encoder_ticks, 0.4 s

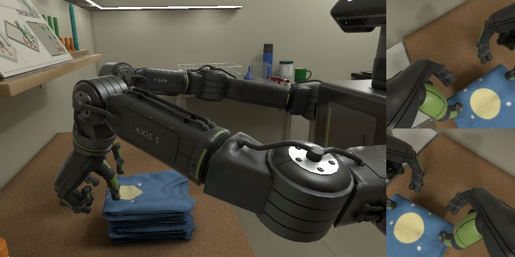R joints 100 17 -87 53 -83 76 -143, 623 -61 899, -33 26 -91, 94 13 -31, 42, tips 15 18 124, 23 75 125, 6 75 125, -10 40 66, -21 39 60. L joints 93 15 -73 55 83 -82 42, 621 47 898, -32 -27 -91, -95 9 30, 42, tips 15 -18 124, 23 -75 125, 6 -75 125, -10 -40 66, -21 -39 60. Torso joints 240. Base. Camera 506 573 1187, -12 -95 -29, -99 13 -2
3183,2245,1059,2655,1101,2911,421,42,15,18,124,23,75,125,6,75,125,-10,40,66,-21,39,60,3110,2224,1221,2676,2988,1115,2520,42,15,-18,124,23,-75,125,6,-75,125,-10,-40,66,-21,-39,60,240,0,0,2048

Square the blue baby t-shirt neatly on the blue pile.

3183,2246,1057,2658,1092,2898,421,42,15,18,124,23,75,125,6,76,125,-10,40,66,-21,40,59,3108,2231,1220,2690,2975,1130,2529,42,15,-18,124,23,-76,125,7,-75,125,-10,-40,66,-21,-40,59,240,0,0,2048
